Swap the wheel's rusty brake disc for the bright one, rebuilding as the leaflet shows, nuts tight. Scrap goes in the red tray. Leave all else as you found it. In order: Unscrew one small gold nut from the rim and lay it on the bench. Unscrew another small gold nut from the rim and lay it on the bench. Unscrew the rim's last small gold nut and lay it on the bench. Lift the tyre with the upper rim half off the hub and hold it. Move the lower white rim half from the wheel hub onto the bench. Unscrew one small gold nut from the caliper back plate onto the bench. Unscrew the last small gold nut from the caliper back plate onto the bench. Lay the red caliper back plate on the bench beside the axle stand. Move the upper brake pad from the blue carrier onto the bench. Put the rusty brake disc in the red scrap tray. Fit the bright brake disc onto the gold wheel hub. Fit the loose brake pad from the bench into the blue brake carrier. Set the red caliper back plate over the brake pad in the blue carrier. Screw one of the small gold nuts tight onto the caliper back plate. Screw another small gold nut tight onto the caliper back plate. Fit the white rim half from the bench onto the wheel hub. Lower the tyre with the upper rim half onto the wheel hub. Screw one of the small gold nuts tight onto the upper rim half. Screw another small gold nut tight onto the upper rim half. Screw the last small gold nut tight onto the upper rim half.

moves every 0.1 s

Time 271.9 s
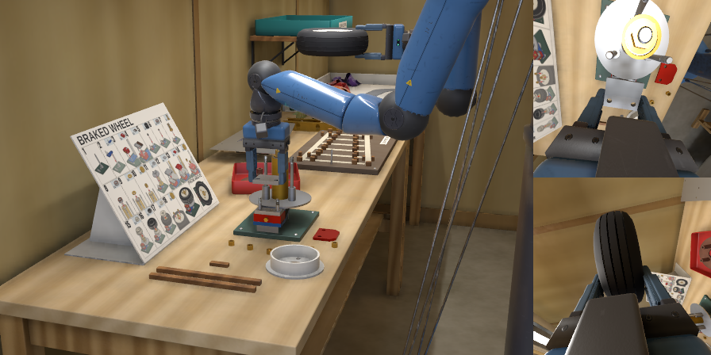C515 R562535736401500516500600500067e612561651 L499602614502600506596500471060e564556565

L502499501501500500500
hold
hold
hold
L500508499
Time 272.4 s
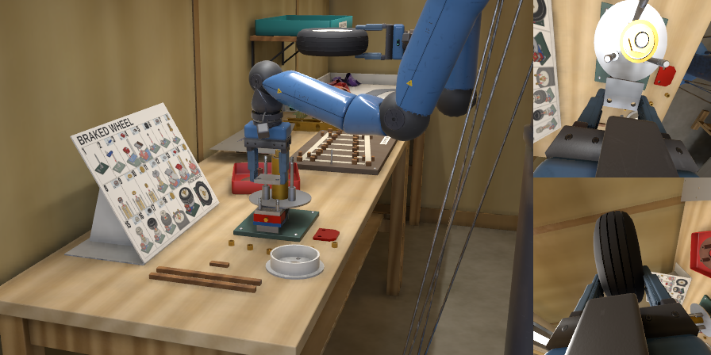C515 R562535736401500516500600500067e612561651 L499603614502600507596500471060e564556565

L501517499501501500500
L501519498
L501516498
L501511499
L501507499
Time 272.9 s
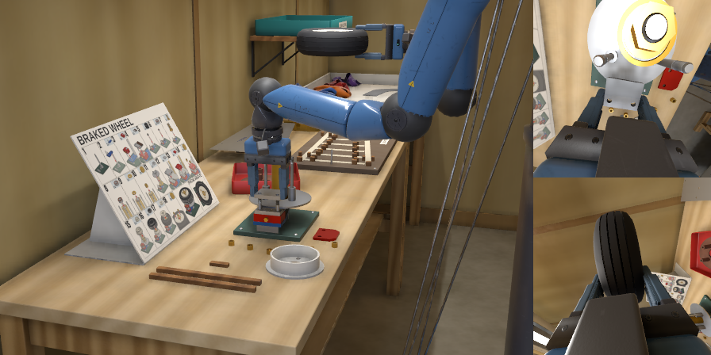C515 R562535735401500516500600500067e612561651 L499611614502600508595500470060e565556565

L500506499
L500506499
L501505500
L501505499
L501505499
